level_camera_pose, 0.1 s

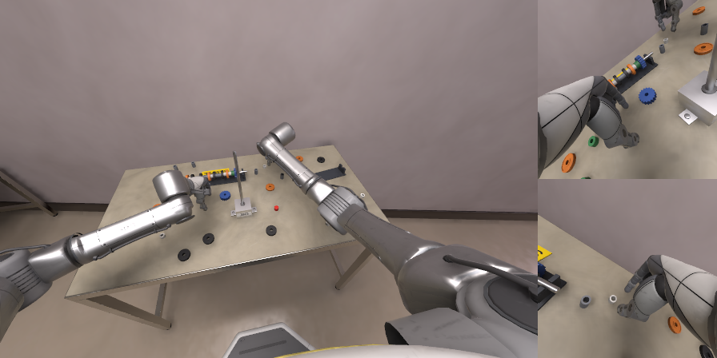R -4 594 703, -9 100 -2, -20 0 98, 15, tips 15 29 135, 16 73 135, 7 47 80, -11 44 72. L -240 593 460, 8 100 0, 4 0 -100, 36, tips 13 -15 134, 16 -87 136, 7 -47 81, -11 -44 71. Base. Camera 1402, 0 72 70, 100 0 0
R499648426491600498480500598015t500500500i500500500m500500500r500500500 L440648365508600500504500400036t500500500i500500500m500500500r500500500 B500500500

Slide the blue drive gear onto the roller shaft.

Rr501500500 L445648372509600500492500400036t500500499m500501500
